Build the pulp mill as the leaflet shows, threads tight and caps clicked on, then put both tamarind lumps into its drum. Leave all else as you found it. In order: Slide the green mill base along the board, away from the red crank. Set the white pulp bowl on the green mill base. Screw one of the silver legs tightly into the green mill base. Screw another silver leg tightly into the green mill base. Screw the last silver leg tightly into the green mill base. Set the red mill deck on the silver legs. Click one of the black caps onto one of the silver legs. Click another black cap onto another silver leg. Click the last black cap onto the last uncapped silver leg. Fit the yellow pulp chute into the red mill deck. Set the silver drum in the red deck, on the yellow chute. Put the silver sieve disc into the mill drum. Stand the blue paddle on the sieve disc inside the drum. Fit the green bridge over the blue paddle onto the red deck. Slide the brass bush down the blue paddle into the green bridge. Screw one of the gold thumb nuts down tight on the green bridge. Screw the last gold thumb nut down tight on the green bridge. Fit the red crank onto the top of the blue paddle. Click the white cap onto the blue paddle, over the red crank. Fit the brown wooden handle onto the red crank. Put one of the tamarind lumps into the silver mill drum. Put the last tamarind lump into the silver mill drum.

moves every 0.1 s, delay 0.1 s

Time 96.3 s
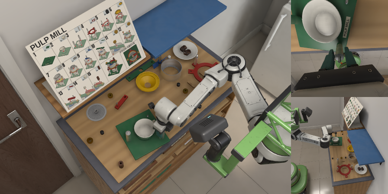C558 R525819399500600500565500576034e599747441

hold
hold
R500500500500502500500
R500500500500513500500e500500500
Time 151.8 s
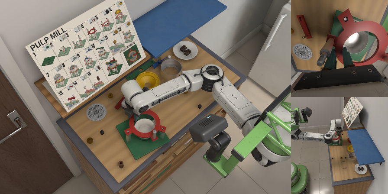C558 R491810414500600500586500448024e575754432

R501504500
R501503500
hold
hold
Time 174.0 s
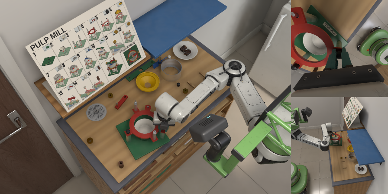C558 R526811399500600500600500493018e601756440

hold
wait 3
R500501500
hold
hold
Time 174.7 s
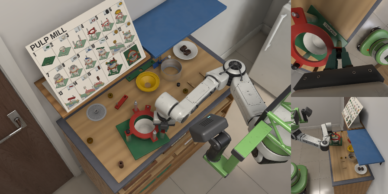C558 R526810399500600500600500493018e601756440

hold
R501500500500500500511
hold
hold
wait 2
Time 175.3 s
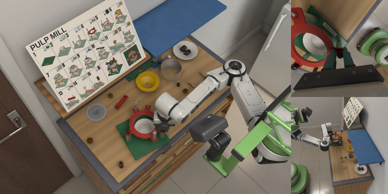C558 R526810399500600500600500493025e601756440

hold
hold
hold
hold
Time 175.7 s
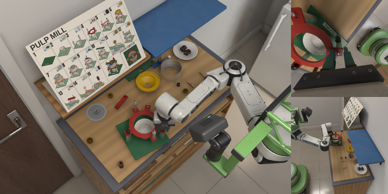C558 R526811399500600500600500493029e601756440

hold
R500496499
R500489499
R500485499
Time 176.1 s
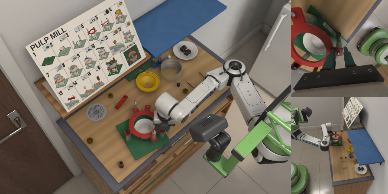C558 R526810399500600500600500493029e601756440

R500486499
R500491499
hold
hold
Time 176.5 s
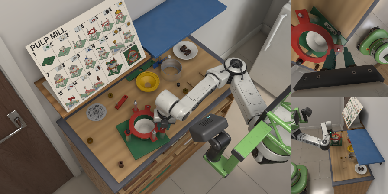C558 R526805399500600500600500493029e601753441

R500499500500500499471
hold
R500500500500500500500
hold
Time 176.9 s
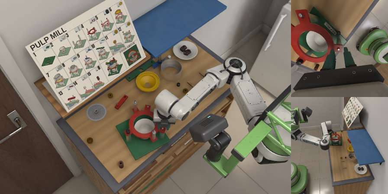C558 R526805399501600500600499493029e600753441

hold
hold
hold
hold
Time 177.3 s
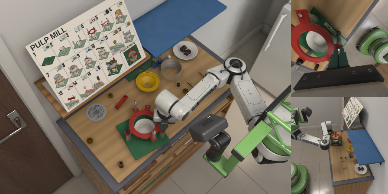C558 R526805399501600500600499493003e600753441

hold
hold
R500502500
R500505500500500501500
R500506500
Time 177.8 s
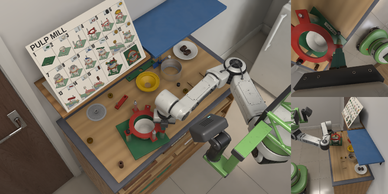C558 R526805399501600500600499493000e600753441

R500507500
R501507500
R501506500
R500504500
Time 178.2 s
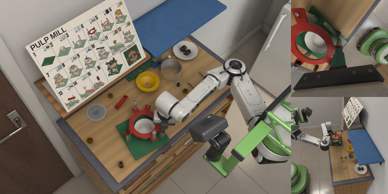C558 R526808399500600500600500493000e601755441

R500506500
R500507500
hold
R500508500
R500507500
R500504500
R500501500
R500496500
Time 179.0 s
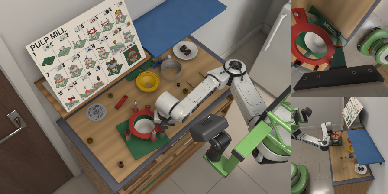C558 R526808399499600500600501493000e601755441

R500492500
R500489500
R500491500
R500495499
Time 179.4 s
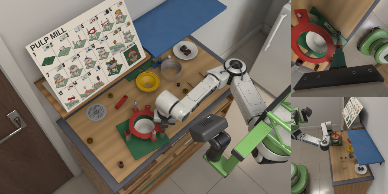C558 R526806399500600500600500493000e601754441

hold
hold
hold
R500503501
R500506501
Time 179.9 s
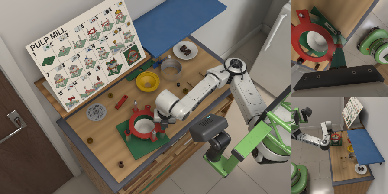C558 R526804399500600500600500493000e601753441

R500508500
R501507500e499501499
R501507500
R500506500
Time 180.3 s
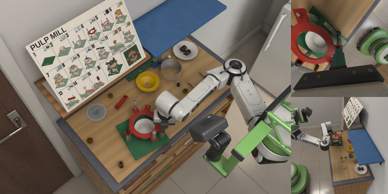C558 R526807399500600500600500493000e601755441

R500507500
R500509500
R500511500
hold
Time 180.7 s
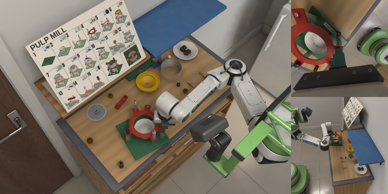C558 R526808399499600500600501493000e601755441

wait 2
R500506500
R500501500
R500497500
R500492500
R500489500
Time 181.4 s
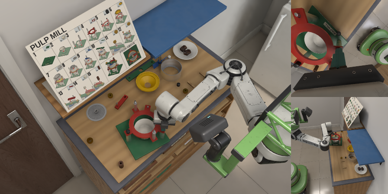C558 R526808399500600500600500493000e601755441

R500491500
R500495500
hold
hold
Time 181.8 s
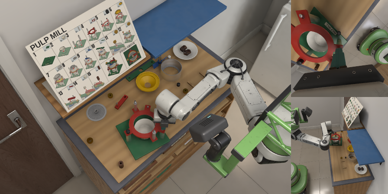C558 R526804399500600500600500493000e601753441

hold
R505501506497503500534
R510504513493506500500
R515509522487510501500
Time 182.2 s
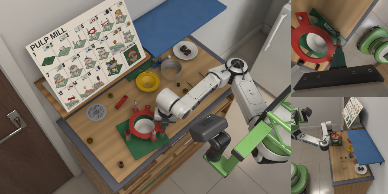C558 R527805401500600497599500490000e602753441

R517515527483514503500e550524500
R515520524481517505500e550532495
R508524517480518506500e541538490
R498530509480518507500
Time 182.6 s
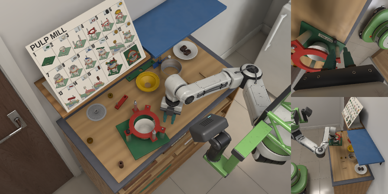C558 R533811410491596474595500469031e621763440

R492532504482517507500
R490526499485514507500
R491517496489511506500
R494509496493507505500
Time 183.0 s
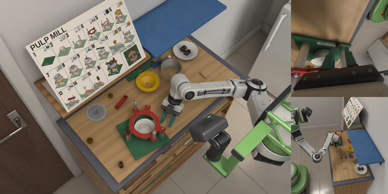C558 R531822411476587456587499451034e631781434

R497503498496504503500
hold
R500499500500501500500
hold
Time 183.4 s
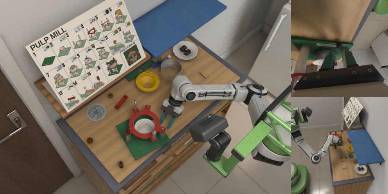C558 R529825411468582452583500444034e633786431

hold
hold
R498505497
R497510494
R495513492
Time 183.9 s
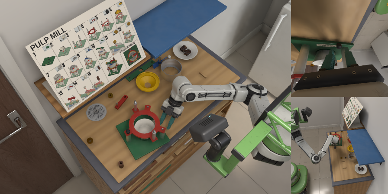C558 R529826410468582452583500444034e633787431

R495513492
R496510494
R498506496
hold
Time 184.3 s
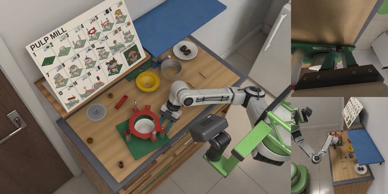C558 R527831407468582452583500444034e631790429

hold
hold
R500500500500500501466
hold
hold
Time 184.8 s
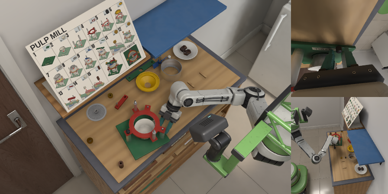C558 R527831407468582452583500444034e631791429

hold
hold
hold
hold
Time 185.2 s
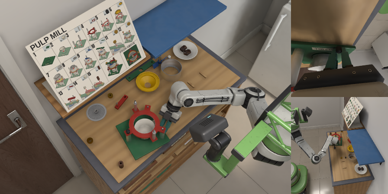C558 R527831407468582452583500444017e631791429

hold
R502492500500498500500e500492505
R505483501500495500500
R511470505500488500500
R514459507500482500500
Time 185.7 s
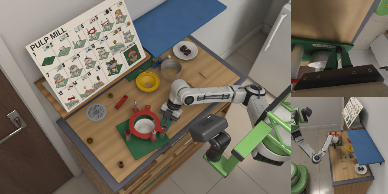C558 R528828407469582452585501447017e631788430

R508452500500478499500
R498451488499477499500e469464517
R490459478499479500500
R487469474500483500500
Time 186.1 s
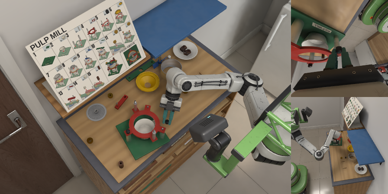C558 R530807405487582444597500477017e624775437

R489481476500488500500
R492489483500493500500
R496496491499497500500
hold
